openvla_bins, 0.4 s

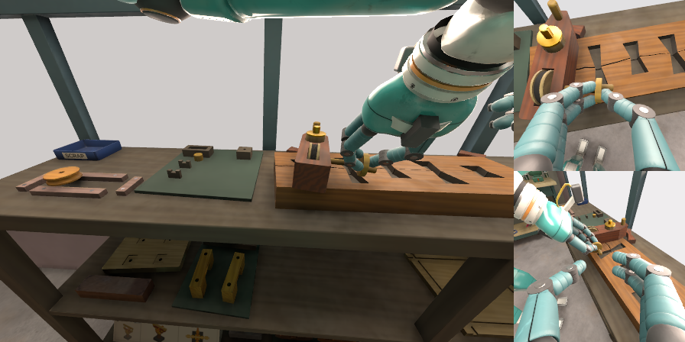R 300 -62 208, -76 16 63, 53 -40 74, 37, tips 0 -28 145, 12 26 146, -12 26 146. L 176 -19 291, 13 42 90, 96 18 -22, 4, tips 0 9 145, 12 -12 146, -12 -11 146. Base. Head 33 28. Camera 223, 0 -88 -47

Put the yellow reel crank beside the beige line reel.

128 128 128 128 128 128 75 128 128 128 128 128 128 128 128 128 119 126 131 128 128 128 0 128 128 128 128 128 128 128 128 128 128 128 128 128 128
